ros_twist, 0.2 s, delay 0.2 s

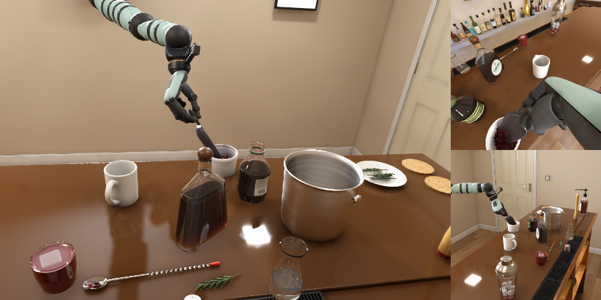R 537 -610 175, 63 -7 -77, -56 -73 -39, 2, tips 15 37 125, 21 54 125, 5 53 125, -12 43 56, -28 40 51. Base. Camera 716 -1482 537, -8 88 -46, 99 13 6

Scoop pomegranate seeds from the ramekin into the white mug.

twist: {linear: {x: -0.012, y: -0.007, z: -0.029}, angular: {x: 0.24, y: -0.24, z: -0.20}}
gripper: {position: 0.000}
thumb: {thumb_x: 0.000, thumb_y: 0.000, thumb_z: 0.000}
index: {index_x: 0.000, index_y: 0.000, index_z: 0.000}
middle: {middle_x: 0.000, middle_y: 0.000, middle_z: 0.000}
ring: {ring_x: 0.000, ring_y: 0.000, ring_z: 0.000}
little: {little_x: 0.000, little_y: 0.000, little_z: 0.000}
cmd_vel: {linear: {x: 0.000, y: 0.000}, angular: {z: 0.00}}
